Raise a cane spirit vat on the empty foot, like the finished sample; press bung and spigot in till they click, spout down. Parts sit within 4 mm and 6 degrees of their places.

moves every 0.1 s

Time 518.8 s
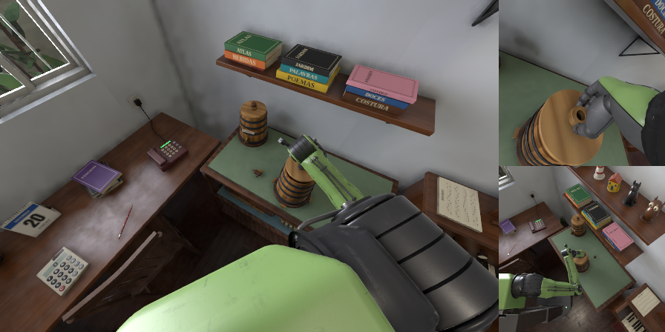C557 R559651348500600500578500563031t512521624i525567625m505567625r490543556e583617274

hold
Rt507541483m501481492
hold
hold
R499501500501499500500
R499503500501498501500
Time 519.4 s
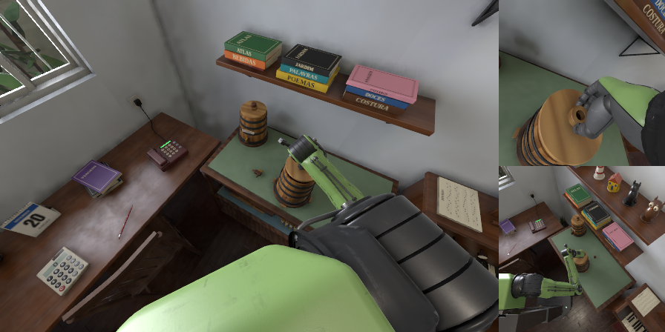C557 R559651348500600500578500563031t512521624i526567625m507567625r490543556e583617273

R500503500501498501500t508541483i495476490m498481492
R500502500
R499502500501498500500
R499504499
R500504499500498500500
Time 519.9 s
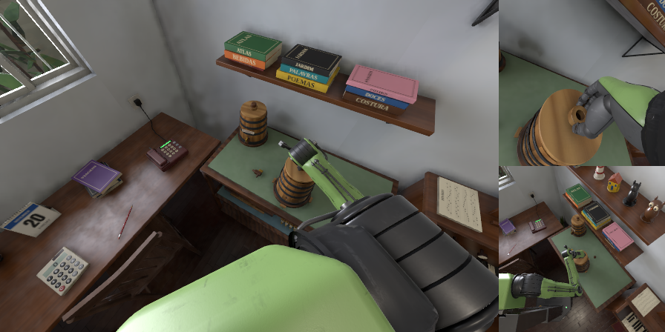C557 R559653348500600502575499566031t514521624i525567625m505567625r490543556e585617272

R499504500500497500500
R499504500500497500500
R499504500500498500500
R499503500500498500500
R499503499500498500500
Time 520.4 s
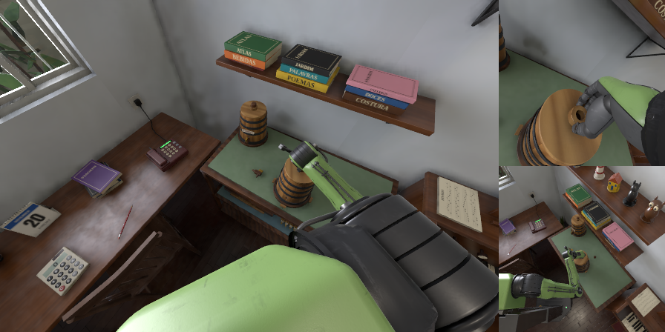C557 R559656349500600501572499569031t514521624i525567625m505567625r490543556e585617270

hold
R500500500
hold
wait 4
R499500500t503523494i497487496m501491496
Rt501500500i500499500m500499500
